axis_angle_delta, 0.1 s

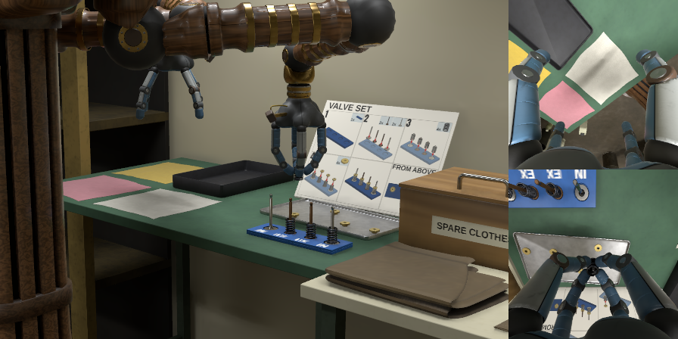R 643 -203 974, 1 0 -100, 71 70 0, 19, tips 0 -20 179, 19 0 179, 0 19 178, -20 0 179. L 586 199 1094, 0 0 -100, 0 -100 0, 195, tips 0 110 179, 110 0 179, 0 -110 179, -110 0 179. Base. Camera -951 -1441 1377, 74 64 -20, 66 -75 0

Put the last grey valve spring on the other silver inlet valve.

right position: -3.6 -0.7 1.0; rotation: -0.04 1.00 0.03 0.7; gripper: 0.4; thumb: 0.0 0.8 -0.4; index: -1.1 -0.1 -0.6; middle: 0.0 -1.1 -0.6; ring: 1.2 0.0 -0.6
left position: 0.0 0.0 0.1
base: 0.0 0.0 0.0
